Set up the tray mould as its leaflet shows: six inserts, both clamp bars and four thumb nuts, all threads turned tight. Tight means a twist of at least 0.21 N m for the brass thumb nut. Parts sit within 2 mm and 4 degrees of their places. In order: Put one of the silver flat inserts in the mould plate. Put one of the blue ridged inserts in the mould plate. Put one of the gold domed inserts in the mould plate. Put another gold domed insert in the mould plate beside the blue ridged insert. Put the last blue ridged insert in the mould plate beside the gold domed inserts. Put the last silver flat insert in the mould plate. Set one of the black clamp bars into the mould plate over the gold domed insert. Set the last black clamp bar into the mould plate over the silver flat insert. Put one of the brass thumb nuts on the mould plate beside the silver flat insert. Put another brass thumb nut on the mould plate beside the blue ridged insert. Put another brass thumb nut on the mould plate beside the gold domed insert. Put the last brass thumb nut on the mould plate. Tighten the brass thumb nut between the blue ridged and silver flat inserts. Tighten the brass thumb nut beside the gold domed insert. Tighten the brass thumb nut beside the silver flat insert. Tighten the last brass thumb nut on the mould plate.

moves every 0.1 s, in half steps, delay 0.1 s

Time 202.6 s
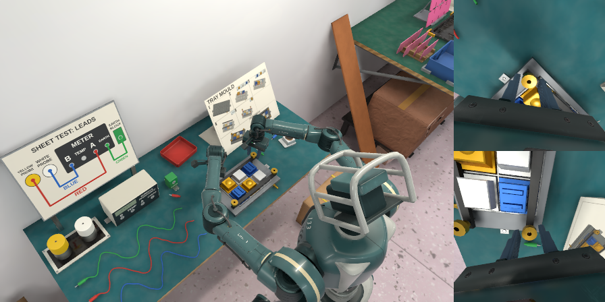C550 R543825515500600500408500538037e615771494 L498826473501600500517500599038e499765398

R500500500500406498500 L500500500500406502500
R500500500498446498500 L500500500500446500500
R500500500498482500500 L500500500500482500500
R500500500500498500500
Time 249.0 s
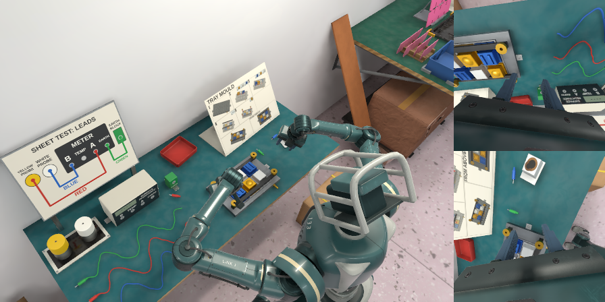C550 R575798511484593533591527469050e655769495 L499798442477593529410491458050e478750358

R537452571535496514500 L434452473530498521500
R529460558530496511500 L443460478526498518500
R522472541521498506500 L459472485519498513500
R512486522511498504500 L478486492509500506500
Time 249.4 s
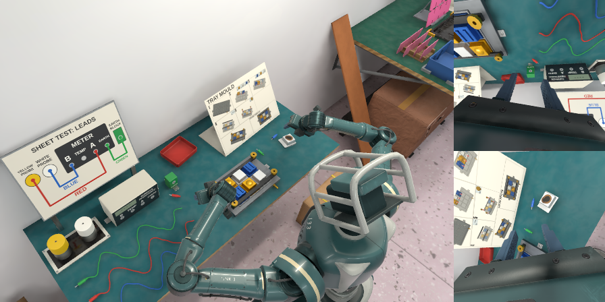C550 R583788526474580554589542480050e668766492 L485788436463580548412487455050e476750340

R504496509 L491496497
R500500502
hold
hold
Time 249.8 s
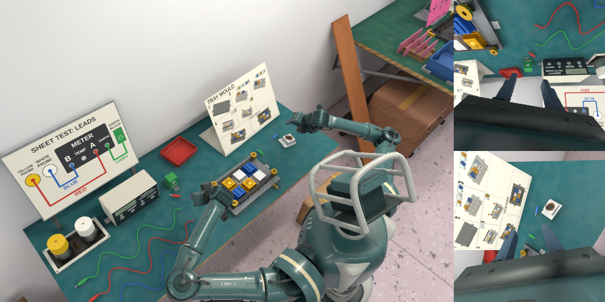C550 R584786529472577557588544483050e671765490 L482786435461577551412486455050e476750337

hold
hold
R500502498
hold
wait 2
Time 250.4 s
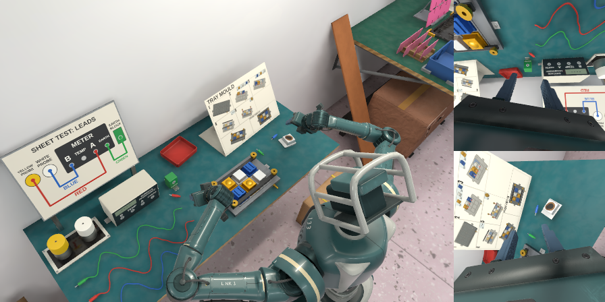C550 R584786528472577557588544483050e671765490 L482786435461577551412486455050e476750337

hold
hold
hold
hold
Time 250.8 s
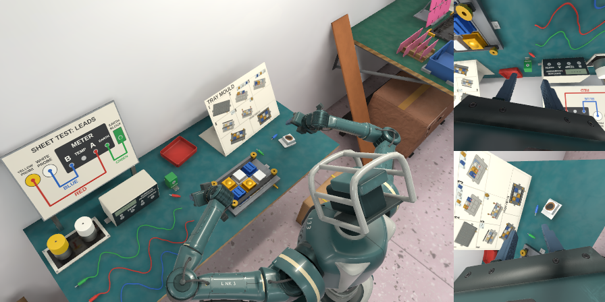C550 R584786528473577557588544483050e671765490 L482786435461577551412486455050e476750337

hold
hold
hold
hold
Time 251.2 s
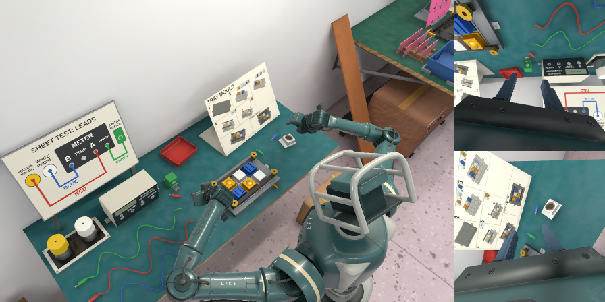C550 R584786528473577557588544483050e671765490 L482786435461577551412486455050e476750337

done
